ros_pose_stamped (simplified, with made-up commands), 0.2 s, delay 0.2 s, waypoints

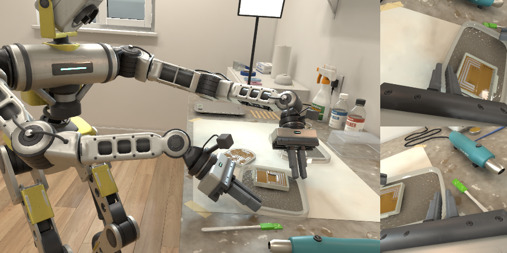R 672 126 24, 75 44 -50, 50 -86 0, 9. L 672 329 23, 52 -47 -71, -67 -74 0, 10. Camera 948 -366 381, -66 67 -34, 70 71 6
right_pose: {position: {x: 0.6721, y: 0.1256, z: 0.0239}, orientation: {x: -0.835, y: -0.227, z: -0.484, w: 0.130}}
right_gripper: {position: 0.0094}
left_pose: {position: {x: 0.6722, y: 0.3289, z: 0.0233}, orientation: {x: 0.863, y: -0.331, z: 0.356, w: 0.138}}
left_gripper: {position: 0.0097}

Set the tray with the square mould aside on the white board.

right_pose: {position: {x: 0.6723, y: 0.1252, z: 0.0342}, orientation: {x: -0.834, y: -0.232, z: -0.482, w: 0.133}}
right_gripper: {position: 0.0000}
left_pose: {position: {x: 0.6718, y: 0.3300, z: 0.0330}, orientation: {x: 0.861, y: -0.331, z: 0.361, w: 0.139}}
left_gripper: {position: 0.0000}
